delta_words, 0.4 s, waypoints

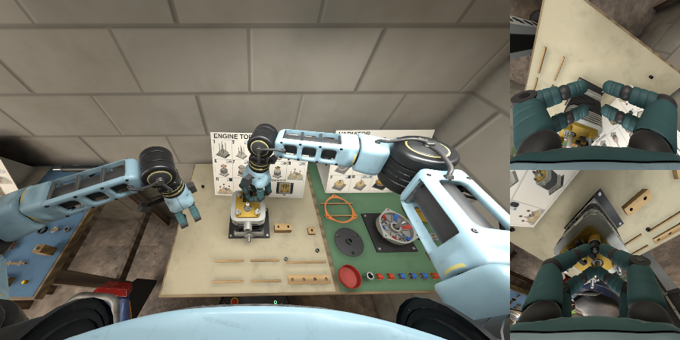R -3 505 290, -11 99 -13, 76 0 -65, 7, tips 19 -12 130, 19 12 130, -19 6 128, -19 -5 128. L -205 501 228, 0 100 0, -51 0 86, 16, tips 19 16 109, 19 -16 109, -19 -16 109, -19 16 109. Base. Head 0 52. Camera 1527, 0 79 62, 100 0 0

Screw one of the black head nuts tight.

R left 6 away 18 cw 65 close 7t500512495i500482491m500489494r500512494 L right 1 away 1 tipaway 0 close 1t500500500i500501500m500500500r500500500 B500500500 E501499
